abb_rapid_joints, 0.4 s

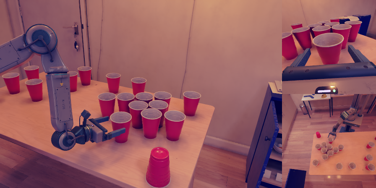R joints 9 61 -25 123 -24 -93 -160, 598 -201 94, 99 1 -13, 1 -100 -1, 108. Torso joints 486. Base. Camera 133 -866 620, 62 66 -43, 74 -67 3
MoveAbsJ [9.2,61.1,-25.3,123.3,-23.8,-92.7,-160.1], vmax, fine, tool0;
g_MoveTo 108.1;
Set_torso [485.9];
Set_base [0.0,0.0,0.0];

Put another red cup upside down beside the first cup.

MoveAbsJ [5.5,67.0,-26.9,115.0,-18.7,-89.6,-156.0], vmax, fine, tool0;
g_MoveTo 98.1;
Set_torso [483.8];
Set_base [0.1,0.0,0.0];
